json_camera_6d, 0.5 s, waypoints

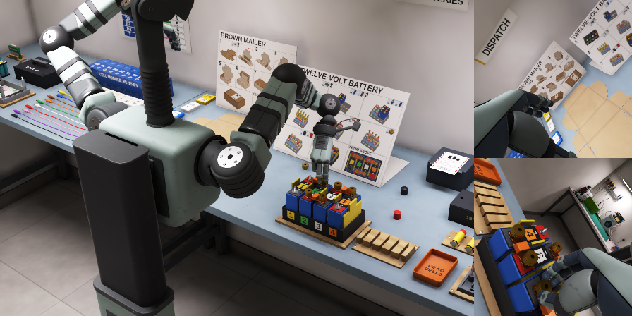R 248 54 1808, 6 87 49, -33 48 -81, 13, tips 11 27 104, 20 51 105, 4 53 106, -9 36 47. L -217 -325 1967, 6 87 50, -63 42 -66, 81, tips 13 10 103, 18 -89 104, 3 -89 105, -11 -90 102. Base. Camera 1087, -6 -87 -50
{"right": {"position": [0.248, 0.054, 1.808], "rotation": [0.943, 0.114, -0.313, -0.328, 0.483, -0.812], "gripper": 0.013, "thumb": [0.011, 0.027, 0.104], "index": [0.020, 0.051, 0.105], "middle": [0.004, 0.053, 0.106], "ring": [-0.009, 0.036, 0.047]}, "left": {"position": [-0.217, -0.325, 1.967], "rotation": [0.775, 0.276, -0.568, -0.629, 0.416, -0.656], "gripper": 0.081, "thumb": [0.013, 0.010, 0.103], "index": [0.018, -0.089, 0.104], "middle": [0.003, -0.089, 0.105], "ring": [-0.011, -0.090, 0.102]}, "base": [0.000, 0.000, 0.000]}

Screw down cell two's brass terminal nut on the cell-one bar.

{"right": {"position": [0.247, 0.053, 1.807], "rotation": [0.944, 0.114, -0.309, -0.325, 0.483, -0.813], "gripper": 0.017, "thumb": [0.010, 0.024, 0.104], "index": [0.021, 0.053, 0.105], "middle": [0.004, 0.056, 0.106], "ring": [-0.009, 0.036, 0.047]}, "left": {"position": [-0.218, -0.325, 1.967], "rotation": [0.775, 0.276, -0.568, -0.629, 0.416, -0.657], "gripper": 0.081, "thumb": [0.013, 0.010, 0.103], "index": [0.018, -0.089, 0.104], "middle": [0.003, -0.089, 0.105], "ring": [-0.011, -0.090, 0.102]}, "base": [0.000, 0.000, 0.000]}
